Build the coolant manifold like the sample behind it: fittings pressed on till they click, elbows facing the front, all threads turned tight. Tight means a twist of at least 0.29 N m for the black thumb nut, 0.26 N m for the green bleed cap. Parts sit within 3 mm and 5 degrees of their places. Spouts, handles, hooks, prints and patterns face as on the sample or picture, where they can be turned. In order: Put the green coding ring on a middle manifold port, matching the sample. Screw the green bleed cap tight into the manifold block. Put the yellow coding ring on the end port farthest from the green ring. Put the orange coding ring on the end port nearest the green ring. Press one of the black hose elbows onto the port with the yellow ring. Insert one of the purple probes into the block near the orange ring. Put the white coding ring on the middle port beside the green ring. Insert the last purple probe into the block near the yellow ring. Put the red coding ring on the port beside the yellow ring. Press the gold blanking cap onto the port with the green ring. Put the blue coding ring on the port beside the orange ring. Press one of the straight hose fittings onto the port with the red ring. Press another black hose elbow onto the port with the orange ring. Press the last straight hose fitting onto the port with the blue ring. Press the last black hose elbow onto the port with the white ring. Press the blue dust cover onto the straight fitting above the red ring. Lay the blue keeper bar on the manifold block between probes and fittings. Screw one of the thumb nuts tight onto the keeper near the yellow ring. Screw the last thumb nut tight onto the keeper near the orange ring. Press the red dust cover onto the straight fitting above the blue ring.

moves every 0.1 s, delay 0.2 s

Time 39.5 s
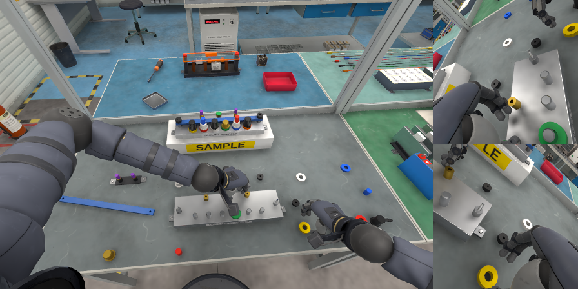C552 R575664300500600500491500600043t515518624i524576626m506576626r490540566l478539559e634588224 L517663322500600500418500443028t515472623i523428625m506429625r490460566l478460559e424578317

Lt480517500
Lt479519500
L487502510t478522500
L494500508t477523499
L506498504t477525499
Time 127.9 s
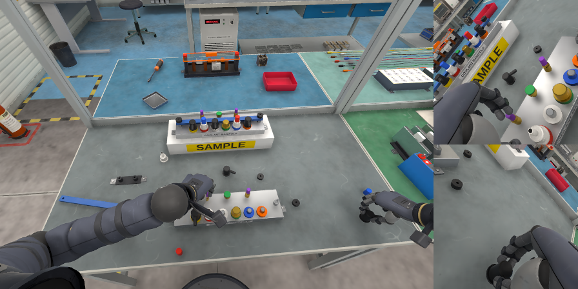C552 R622662306500600500463500593017t515532624i523564625m505563625r490540558l479541553e641564223 L490647313500600500464500407036t515479624i524428625m506428625r490459565l478460559e405620268

R481497501500509500500 L485501520500492500500
R480497502500509500500 L484501521500492500500
R474496502500512500500r500502499 L479503526500491500500
R466496502500516500500 L473504533500489500500
R460495503500518500500 L469504538500488500500
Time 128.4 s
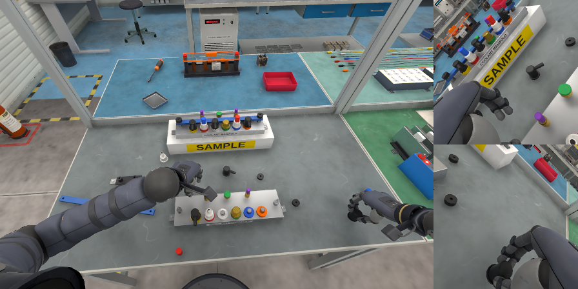C552 R611660306500600500481500598017t515532624i523564625m505563625r490541556l478542551e641565223 L481647324500600500478500402036t515479624i524428625m506428625r490460566l478460559e402617270

R458494504500518500500 L468504540500487500500
R458494504500518500500 L468504541501487500500
R458494503500518500500 L468504541501487500500
R457494503500519499500 L468504541500486500500
R457494502500519499500 L469505539500484500500e505496513
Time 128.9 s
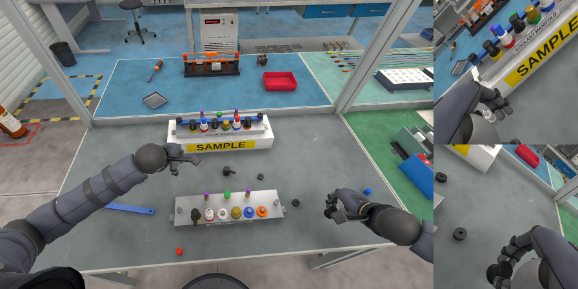C552 R588657308499600500514500599017t515532624i523564625m505563625r490543556l478542550e636584228 L463650346500600500502500400036t515479624i524428625m506428625r490460566l478460559e400614273

R457494502500518500500 L473506535501486500500
R457495503499518500500t502533485 L477508529501490500500
R459496502499518499500e456546530 L483511521500494501500
R462496502500518499500e454538530 L488513514500497501500
R466496502500518500500 L494510508
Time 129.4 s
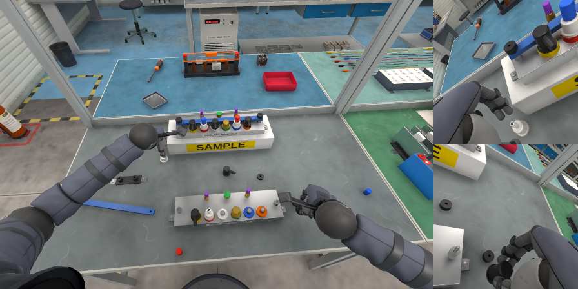C552 R564654309499600500548500588017t515532624i523564625m505563625r490543556l478542550e616612241 L448654364500600499525499403036t515479624i524428625m506428625r490460566l478460559e403613279

R470497501499518500500 L498504502501500500500
R472496502500514500500e437537496
R476497502500511500500e422541473 L500500499
R480501498499509499500e433528474
R480503499e458513489
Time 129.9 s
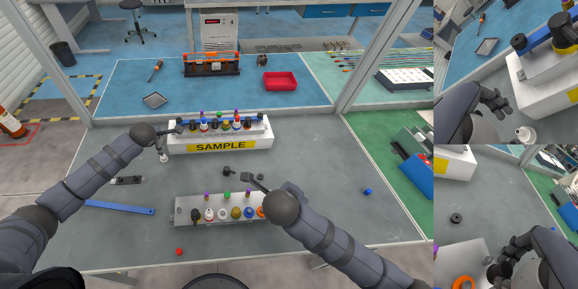C552 R548652310499600501571500571017t514532624i523564625m505563625r490543556l478542550e593627246 L446657367500600500526500404036t515479624i524428625m506428625r490460566l478460559e403613278

R485504501
R494503501
hold
hold
hold
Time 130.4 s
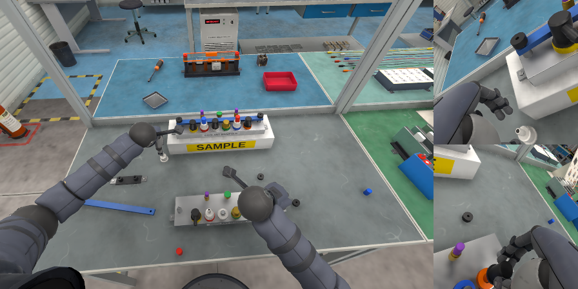C552 R539653310500600500576500565017t514532624i523564625m505563625r490543556l478542550e573635240 L446657367500600500526500404036t515479624i524428625m506428625r490460566l478460559e403613278

hold
R499504500
R498509500501500499500
R498513500t502532486i498481493
R499514499
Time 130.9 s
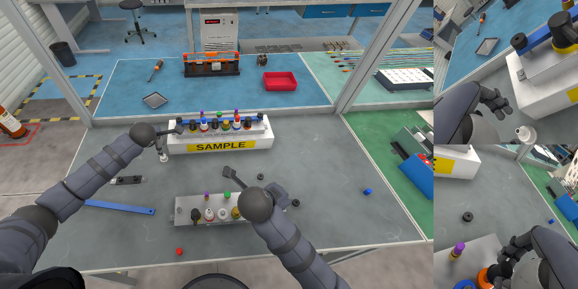C552 R539654310500600500576499565017t514532624i523564625m505563625r490543556l478542550e573635239 L446657367500600500526500404036t515479624i524428625m506428625r490460566l478460559e403613279

R500509499
hold
hold
hold
Rt501517494i498491497m501491496
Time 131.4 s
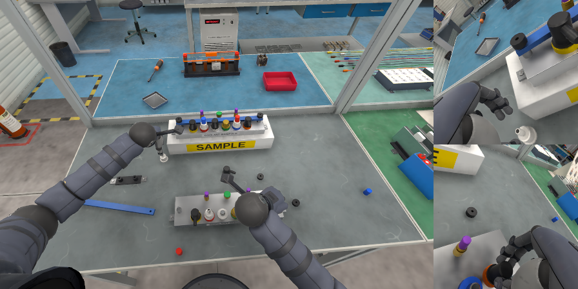C552 R539659310501600501576498565017t513532624i524563625m505563625r490543556l478542550e573635238 L446657367500600500526500404036t515479624i524428625m506428625r490460566l478460559e403613279

Rt501500500i500500501m500499500
Rt500499500i500502500m500501500
Rt500498500i500503500m499502500
Rt500497499i500503499m499503499
Rt500495500i500504500m500505500r500499502l500499501
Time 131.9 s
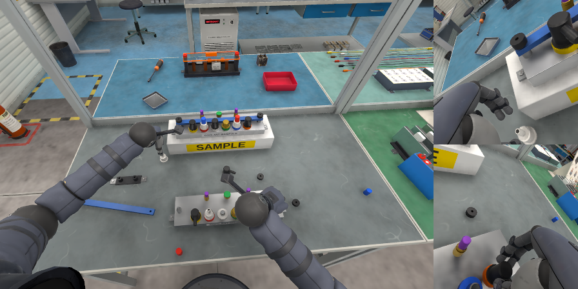C552 R539658310501600501576498565022t513529624i524565626m505566625r490543556l478542550e573635238 L446657367500600500526500404036t515479624i523428625m506428625r490460566l478460559e403613279

Rt501496500m501504500r500497503l501498505
Rm501501500r500498506l500499504
R501494500m501499500r500499504l501498504
R502484501499500501500l500499504
R502483501499489501500i499500500r500500502l501499504
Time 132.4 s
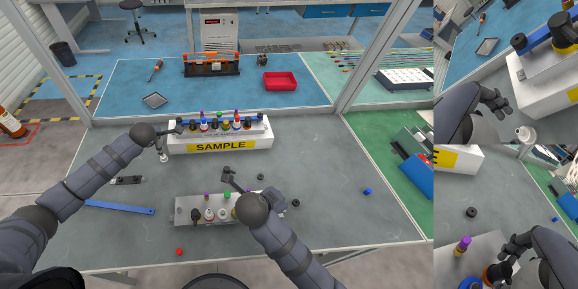C552 R539658310501600501576499565030t514525624i524569625m506569625r490540561l478540555e573635238 L446657367500600500526500404036t515479624i524428625m506428625r490460566l478460559e403613279

R501492501499468500500r500500502e538491498
R502499500500454500500r500500502e557484494
R502500499500450501500r500500502l500500501
R500500499500449501500r500500502
R499500500500449500500r500500502e559464504
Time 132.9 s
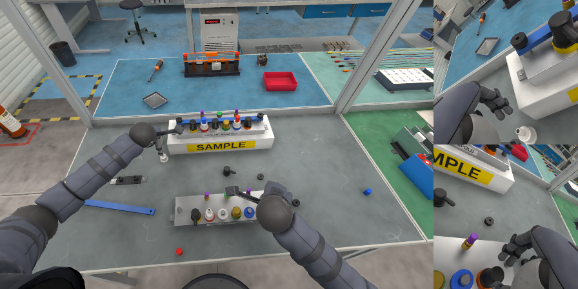C552 R539653310500600500526500597030t514525624i523569625m506569625r490540564l479539559e593629238 L446657367500600500526500404036t515479624i523428625m506428625r490460566l478460559e403613279

R499500500500449500500
R500500500500450501500
R501500500499450502500
R501500500499451501500
R501502501500462501500
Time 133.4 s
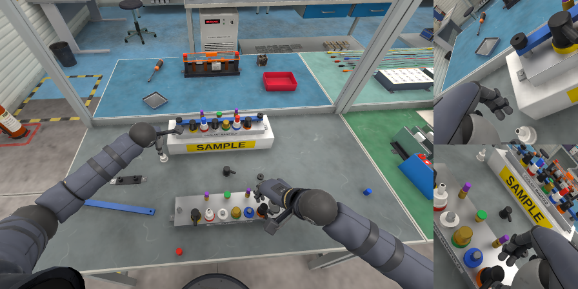C552 R539653310501600500443501582030t514525624i523569625m506569625r490540566l479539559e616613242 L446657367500600500526500404036t515479624i524428625m506428625r490460566l478460559e403613279

R500508501500481502500
R500512500
R501511499500499500500
R501507499
R500503500
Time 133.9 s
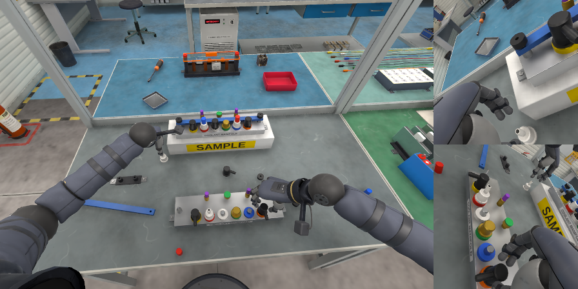C552 R539657310500600500413500549030t514525624i523569625m506569625r490540566l479539559e622603249 L446657367500600500526500404036t515479624i523428625m506428625r490460566l478460559e403613279

hold
hold
hold
Rt501504500i500495500m500495500
hold
Ri500495500m500495500
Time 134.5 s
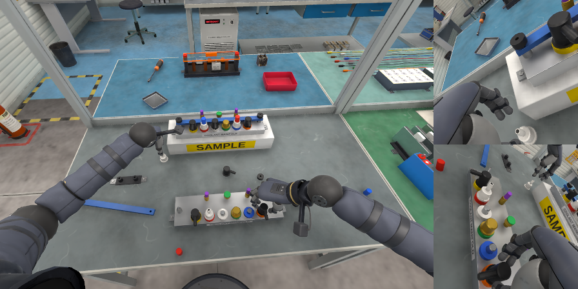C552 R539658310500600500413500549029t514525624i523569625m506569625r490540566l479539559e622603249 L446657367500600500526500404036t515479624i523428625m506428625r490460566l478460559e403613279

Rt500503501i500495500m500495500
Rt500498500i500494500m501500500
Rt500504499i500497499m500498499
Rt502519494i499492497m500492496r500500498l500501498
Rt504532488i498487494m499486493r500500497l501500497
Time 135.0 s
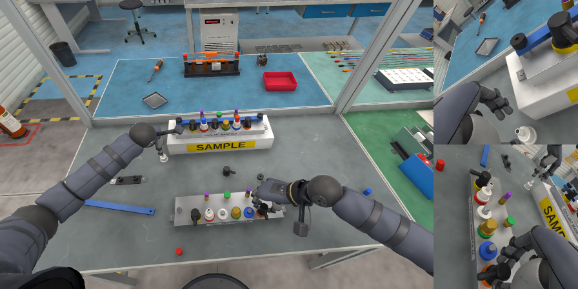C552 R539658310500600500413500549021t515527625i524563626m506563626r490540566l479539559e622603249 L446657367500600500526500404036t515479624i523428625m506428625r490460566l478460559e403613279

Rt503525491i498489496m499489495l501501497
Rt503525491i498487495m499488495r500500497l501501498
Rr500500497l501500498
R500499500i498486495m500487495l500500498
Rt503526490i497486495r500500497l500500498
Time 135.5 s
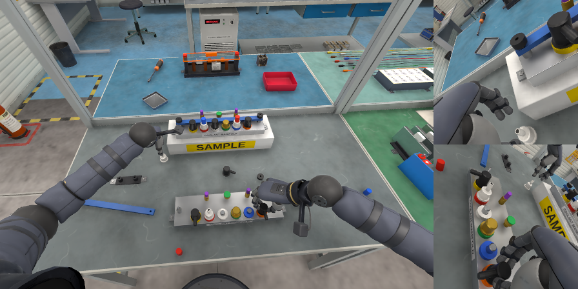C552 R539658310500600500413500549017t515530624i524562625m505562624r490540562l479540556e622603249 L446657367500600500526500404036t515479624i524428625m506428625r490460566l478460559e403613279

Rt503527490i497485495l500500498
R500500500r500501497l500501498
R500500500500502500500l500501498
R500501500500504500500
R500504500500504500500r499501499l500501499
